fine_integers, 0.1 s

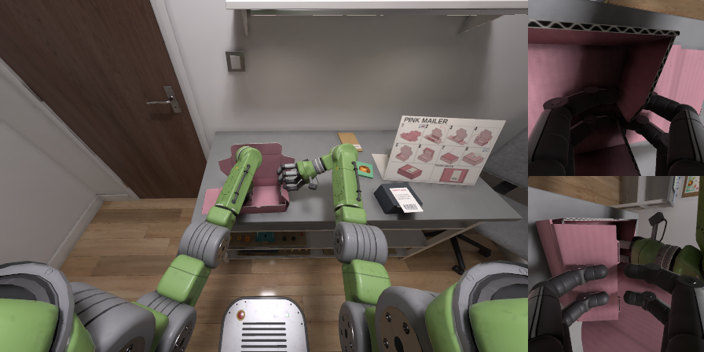R 547 -66 119, -4 84 -54, -3 54 84, 17, tips 19 -16 130, 18 17 130, -18 17 130, -18 -17 130. L 537 116 5, -7 25 -97, -3 97 25, 0, tips 18 12 131, 18 -4 129, -18 -8 129, -18 10 130. Base. Head 0 50. Camera 107 -1 683, 64 0 -77, 0 -100 0
54673,-6624,11926,660,-27357,-14906,1682,1852,-1613,13012,1842,1669,13039,-1842,1657,13039,-1842,-1683,13000,53653,11641,457,623,-30499,-3918,35,1758,1225,13068,1842,-411,12895,-1842,-781,12909,-1842,964,13043,0,0,0,-9,8724

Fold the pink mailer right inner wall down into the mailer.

54783,-6017,11071,666,-26756,-16008,0,1852,-681,12506,1842,177,12233,-1842,165,12234,-1842,-190,12196,53401,11705,-632,498,-30161,-4243,0,1895,-583,11835,1842,1733,11198,-1842,1370,11204,-1842,-1599,11112,4,0,1,-11,8725
